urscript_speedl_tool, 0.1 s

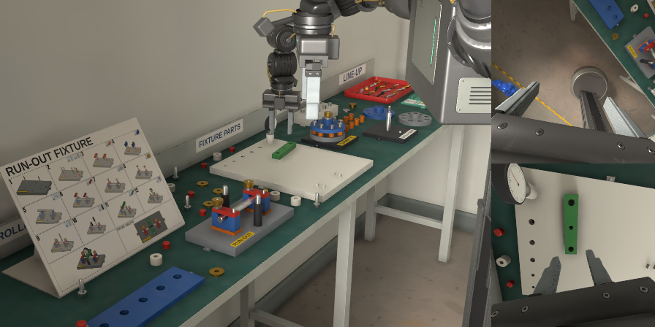R 109 689 2039, 0 100 0, 97 0 -23, 44. L 111 338 1150, 0 100 0, 2 0 100, 110. Base. Camera 781, 0 37 93, 100 0 0

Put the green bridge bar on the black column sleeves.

speedl(in_tool([0.071, 0.006, 0.041, -0.01, 0.03, 0.67]), a=5) # right
rq_move(154) # right
speedl(in_tool([0.000, 0.000, 0.000, 0.00, 0.00, 0.00]), a=5) # left
rq_move(0) # left
set_base([0.000, 0.000, 0.00])
